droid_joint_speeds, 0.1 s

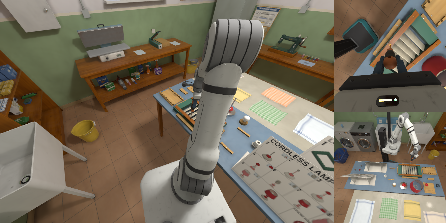R joints 29 19 115 0 46 89, 460 -225 231, 1 0 -100, 88 -47 1, 31. Torso joints 604. Base. Camera -3 126 772, 63 -21 -75, -32 -95 0

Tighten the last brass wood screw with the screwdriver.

[-0.01, 0.01, -0.01, -0.02, 0.01, 1.81, 0.99, 0.000, 0.000, 0.000, 0.00]
